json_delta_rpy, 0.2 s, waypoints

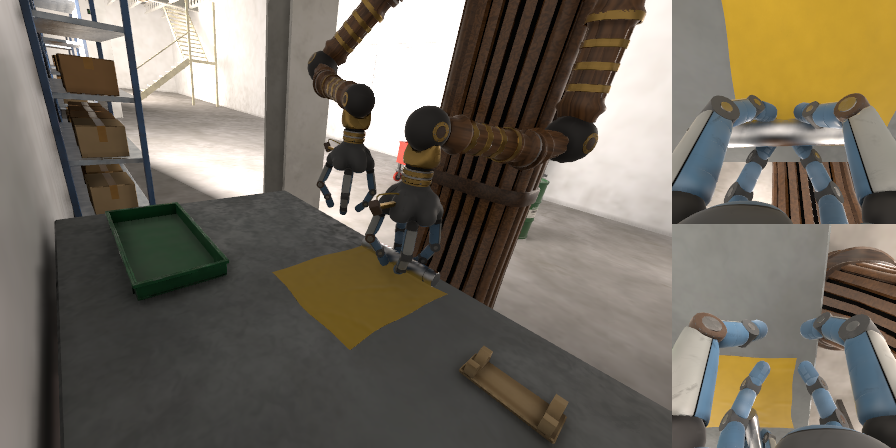R 371 -137 902, 0 0 -100, -70 71 0, 61, tips 0 -40 179, 40 0 179, 0 40 179, -40 0 179. L 440 133 873, 0 1 -100, 71 -70 -1, 39, tips 0 30 177, 27 2 177, -3 -29 177, -28 -2 177. Base. Camera 939 467 1199, -61 -68 -40, -77 63 11

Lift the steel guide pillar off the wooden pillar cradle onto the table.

{"right": {"position": {"x": -0.2, "y": 0.0, "z": 0.0}, "thumb": {"thumb_x": 0.0, "thumb_y": -0.4, "thumb_z": 0.1}, "index": {"index_x": 0.3, "index_y": 0.0, "index_z": 0.3}, "middle": {"middle_x": 0.0, "middle_y": 0.3, "middle_z": 0.3}, "ring": {"ring_x": -0.3, "ring_y": 0.0, "ring_z": 0.3}}, "left": {"position": {"x": -6.7, "y": -38.4, "z": -4.6}, "rotation": {"roll": -0.5, "pitch": 0.1, "yaw": 0.0}, "grip": 0.12, "thumb": {"thumb_x": -1.0, "thumb_y": -11.9, "thumb_z": -6.0}, "index": {"index_x": -15.0, "index_y": -12.0, "index_z": -8.0}, "middle": {"middle_x": 11.5, "middle_y": 14.0, "middle_z": -7.0}, "ring": {"ring_x": 17.0, "ring_y": 13.7, "ring_z": -10.0}}, "base": {"forward": 0.1, "left": -0.2, "turn_left": 0.0}}
